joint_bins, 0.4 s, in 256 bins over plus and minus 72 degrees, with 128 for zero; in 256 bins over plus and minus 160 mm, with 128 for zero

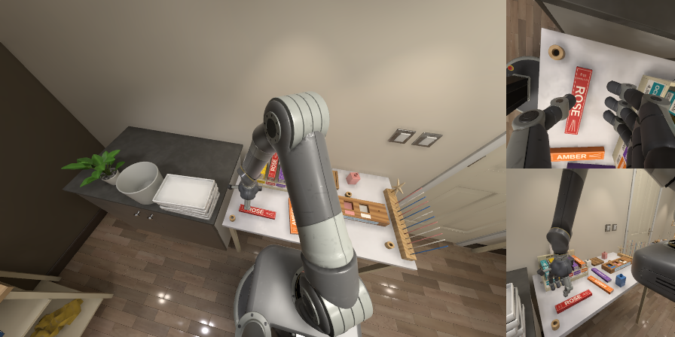R joints -33 41 7 120 -20 17 39, 427 298 110, 7 6 -100, 98 16 7, 51, tips 0 -39 176, 30 36 178, 0 36 178, -30 36 178. Torso joints 889. Base. Camera 13 174 950, 59 14 -79, 22 -97 0

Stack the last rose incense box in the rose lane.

116 132 120 130 136 121 146 86 128 128 128 128 128 128 128 128 128 128 128 128 128 128 128 128
